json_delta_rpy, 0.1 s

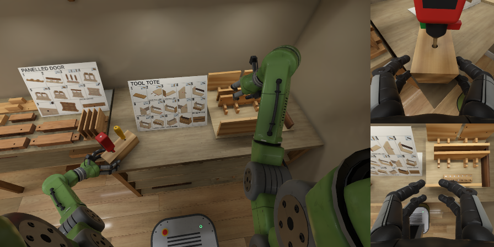R 549 -302 1153, 45 0 -89, 0 -100 0, 26, tips 18 -21 146, 18 21 147, -18 21 147, -18 -21 147. L 490 334 816, 61 -55 -57, -67 -74 0, 90, tips 19 53 146, 18 -53 147, -18 -53 147, -18 53 146. Base. Camera 103 -9 1653, 55 -7 -83, -13 -99 0

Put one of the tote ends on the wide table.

{"left": {"position": {"x": -10.1, "y": 9.2, "z": 8.9}}}
